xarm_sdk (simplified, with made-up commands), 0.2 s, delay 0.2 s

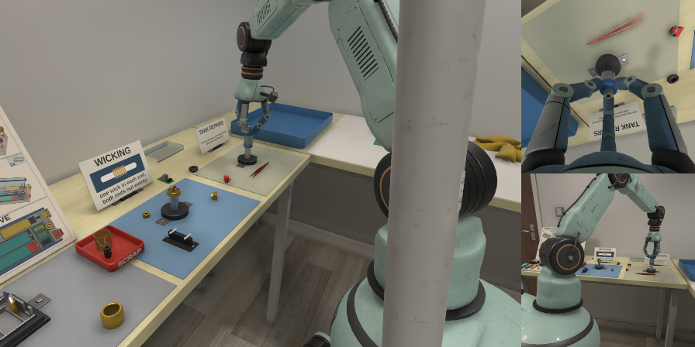R 503 -185 104, 0 1 -100, 59 81 0, 21, tips 0 -18 146, 17 9 146, -16 11 146. Base. Camera -125 475 407, 59 -68 -44, -73 -68 6
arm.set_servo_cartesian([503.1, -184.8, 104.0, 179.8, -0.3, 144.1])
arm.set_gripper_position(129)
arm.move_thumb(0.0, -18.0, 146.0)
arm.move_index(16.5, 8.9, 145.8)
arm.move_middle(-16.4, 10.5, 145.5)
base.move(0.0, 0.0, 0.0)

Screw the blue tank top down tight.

arm.set_servo_cartesian([503.6, -185.4, 104.0, 180.2, -0.3, 92.5])
arm.set_gripper_position(38)
arm.move_thumb(0.0, -3.4, 139.0)
arm.move_index(-1.5, -1.2, 135.8)
arm.move_middle(-0.7, -0.4, 136.6)
base.move(0.2, 0.1, 0.0)
